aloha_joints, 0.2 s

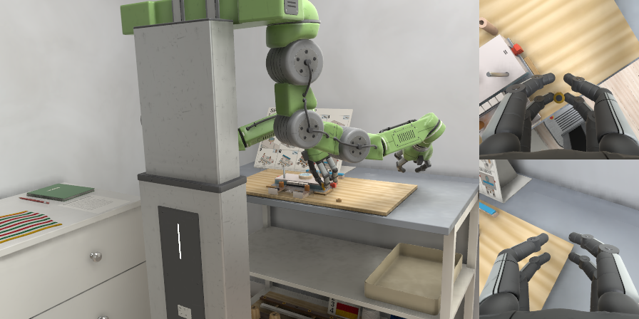R joints 29 3 54 43 69 -87 53, 664 -334 100, 67 39 -64, 50 -87 0, 31, tips 18 -24 147, 18 23 147, -18 23 146, -18 -23 147. L joints -46 -27 78 57 29 -105 134, 420 -132 78, 31 -22 -93, -57 -82 1, 12, tips 19 14 147, 18 -14 146, -18 -15 147, -18 15 147. Torso joints 691. Base. Camera -973 -782 485, 79 58 -21, 58 -81 -5
[-0.808, -0.471, 1.362, 1.002, 0.504, -1.826, 2.338, 0.10, 0.019, 0.014, 0.147, 0.018, -0.014, 0.146, -0.018, -0.015, 0.147, -0.018, 0.015, 0.147, 0.511, 0.051, 0.941, 0.742, 1.212, -1.526, 0.932, 0.25, 0.018, -0.024, 0.147, 0.018, 0.023, 0.147, -0.018, 0.023, 0.146, -0.018, -0.023, 0.147, 0.691, 0.000, 0.000, 0.000]

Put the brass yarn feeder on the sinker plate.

[-0.684, -0.629, 1.402, 1.129, 0.580, -1.834, 2.157, 0.10, 0.019, 0.015, 0.147, 0.018, -0.015, 0.147, -0.018, -0.013, 0.146, -0.018, 0.012, 0.146, 0.511, 0.052, 0.941, 0.741, 1.212, -1.526, 0.931, 0.24, 0.018, -0.023, 0.147, 0.018, 0.023, 0.147, -0.018, 0.023, 0.146, -0.018, -0.024, 0.147, 0.691, 0.000, 0.000, 0.000]
